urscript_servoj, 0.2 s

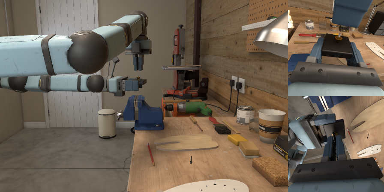R joints 92 47 -75 79 88 -106 -3, 687 -398 270, 0 0 -100, 56 -83 0, 6. L joints 71 -22 -77 47 -15 -11 78, 685 -391 202, 56 -83 0, -83 -56 0, 55. Torso joints 282. Camera 32 -1099 341, 68 70 -19, 72 -70 -1
servoj([1.6059, 0.8286, -1.3162, 1.3763, 1.5393, -1.8508, -0.0473]) # right
rq_move(238) # right
servoj([1.2330, -0.3792, -1.3388, 0.8278, -0.2634, -0.1859, 1.3597]) # left
rq_move(105) # left
set_torso([0.282])

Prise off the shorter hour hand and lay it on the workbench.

servoj([1.6105, 0.8678, -1.3049, 1.3693, 1.5373, -1.8669, -0.0930]) # right
rq_move(254) # right
servoj([1.2341, -0.3803, -1.3396, 0.8264, -0.2627, -0.1860, 1.3597]) # left
rq_move(132) # left
